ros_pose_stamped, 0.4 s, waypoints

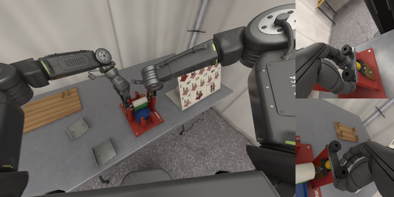R 509 -75 927, 0 0 -100, 92 -40 0, 31, tips 13 17 104, 20 61 105, 5 61 105, -8 34 55, -18 33 50. L 490 91 928, 0 0 -100, 66 75 0, 34, tips 11 -15 104, 20 -61 105, 6 -61 105, -8 -34 56, -18 -33 50. Base. Camera 130 -7 1331, 64 -6 -77, -9 -100 0
right_pose: {position: {x: 0.5089, y: -0.0751, z: 0.9270}, orientation: {x: -0.836, y: -0.548, z: 0.002, w: 0.000}}
right_gripper: {position: 0.0313}
right_thumb: {thumb_x: 0.0128, thumb_y: 0.0170, thumb_z: 0.1042}
right_index: {index_x: 0.0203, index_y: 0.0611, index_z: 0.1048}
right_middle: {middle_x: 0.0055, middle_y: 0.0606, middle_z: 0.1051}
right_ring: {ring_x: -0.0081, ring_y: 0.0341, ring_z: 0.0555}
right_little: {little_x: -0.0176, little_y: 0.0332, little_z: 0.0502}
left_pose: {position: {x: 0.4898, y: 0.0914, z: 0.9283}, orientation: {x: -0.354, y: -0.935, z: 0.001, w: 0.001}}
left_gripper: {position: 0.0339}
left_thumb: {thumb_x: 0.0107, thumb_y: -0.0146, thumb_z: 0.1043}
left_index: {index_x: 0.0199, index_y: -0.0612, index_z: 0.1054}
left_middle: {middle_x: 0.0057, middle_y: -0.0611, middle_z: 0.1054}
left_ring: {ring_x: -0.0085, ring_y: -0.0337, ring_z: 0.0557}
left_little: {little_x: -0.0181, little_y: -0.0330, little_z: 0.0499}
base: {forward: 0.0000, left: 0.0000, turn_left: 0.000}

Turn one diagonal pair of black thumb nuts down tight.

right_pose: {position: {x: 0.5100, y: -0.0750, z: 0.9262}, orientation: {x: -0.833, y: -0.553, z: 0.003, w: 0.002}}
right_gripper: {position: 0.0316}
right_thumb: {thumb_x: 0.0122, thumb_y: 0.0173, thumb_z: 0.1040}
right_middle: {middle_x: 0.0055, middle_y: 0.0608, middle_z: 0.1051}
right_ring: {ring_x: -0.0081, ring_y: 0.0338, ring_z: 0.0549}
right_little: {little_x: -0.0174, little_y: 0.0332, little_z: 0.0503}
left_pose: {position: {x: 0.4921, y: 0.0917, z: 0.9274}, orientation: {x: -0.212, y: -0.977, z: 0.002, w: 0.002}}
left_gripper: {position: 0.0319}
left_thumb: {thumb_x: 0.0127, thumb_y: -0.0176, thumb_z: 0.1043}
left_index: {index_x: 0.0200, index_y: -0.0618, index_z: 0.1059}
left_middle: {middle_x: 0.0057, middle_y: -0.0612, middle_z: 0.1054}
left_ring: {ring_x: -0.0080, ring_y: -0.0337, ring_z: 0.0551}
left_little: {little_x: -0.0179, little_y: -0.0330, little_z: 0.0499}
base: {forward: -0.0001, left: 0.0000, turn_left: 0.000}
